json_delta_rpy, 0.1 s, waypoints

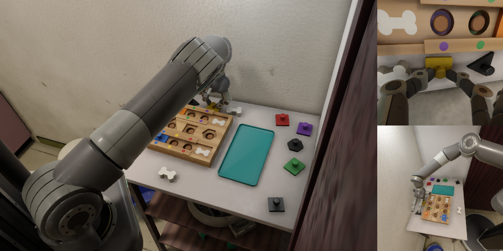R 573 493 37, -5 17 -98, -64 75 16, 19, tips 0 -23 176, 30 124 158, 0 20 178, -30 124 157. Base. Camera 234 -392 914, 16 67 -72, 93 -36 -12

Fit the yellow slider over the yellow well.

{"arm": {"position": {"x": 0.0, "y": 0.0, "z": 30.0}, "rotation": {"roll": -0.4, "pitch": -0.4, "yaw": 0.0}, "grip": 0.01, "thumb": {"thumb_x": 0.0, "thumb_y": 14.8, "thumb_z": -5.4}, "index": {"index_x": 0.0, "index_y": -12.6, "index_z": 9.9}, "middle": {"middle_x": 0.0, "middle_y": -19.8, "middle_z": -8.7}, "ring": {"ring_x": 0.0, "ring_y": -13.0, "ring_z": 10.3}}, "base": {"forward": -0.7, "left": 0.0, "turn_left": 0.0}}
